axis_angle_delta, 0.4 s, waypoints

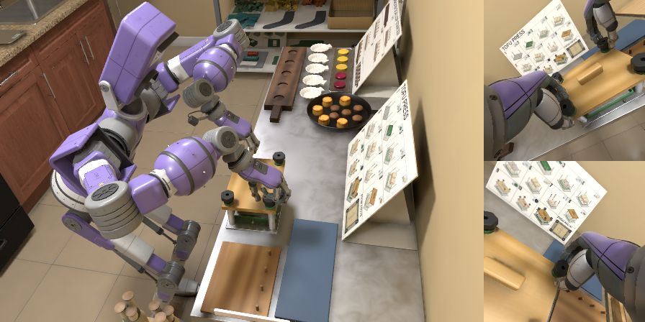R 542 -161 133, 0 -1 -100, 100 4 0, 43, tips 15 17 124, 23 75 125, 6 76 126, -10 40 66. L 421 14 133, 0 -1 -100, -100 -2 0, 43, tips 15 -18 124, 24 -75 125, 6 -76 125, -10 -40 66. Base. Camera 728 -914 936, -24 72 -65, 97 23 -10

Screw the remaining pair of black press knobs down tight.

right position: 0.1 0.0 0.0; rotation: 0.01 0.00 1.00 27.7; gripper: 4.3; thumb: -0.1 0.0 0.0; index: 0.0 0.0 0.0; middle: -0.1 0.0 0.0; ring: 0.0 0.0 0.0
left position: 0.0 0.1 -0.1; rotation: 0.02 -0.01 1.00 28.5; gripper: 4.3; thumb: 0.0 0.0 0.0; index: 0.0 0.0 0.0; middle: 0.0 0.0 0.0; ring: 0.0 0.0 0.0
base: 0.0 0.0 0.0
